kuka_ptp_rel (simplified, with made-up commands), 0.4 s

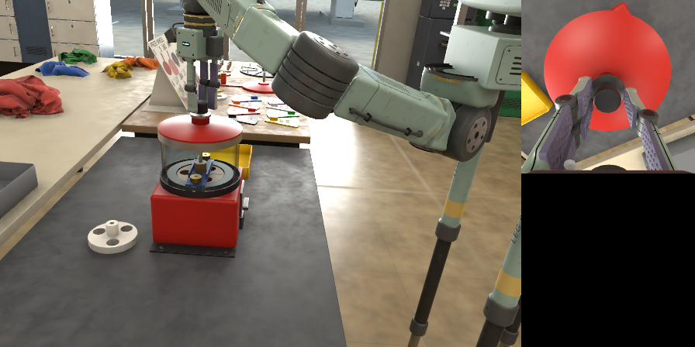R joints -40 107 70 93 -109 -108 151, 713 -82 307, 0 0 -100, 50 87 0, 36. Torso joints 615. Base. Camera 568 794 554, 1 -91 -42, -100 -4 6

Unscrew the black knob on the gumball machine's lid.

PTP_REL {A1 -0.60, A2 1.75, A3 1.62, A4 -0.06, A5 -1.57, A6 1.76, A7 -16.91}
GRIP(19.0)
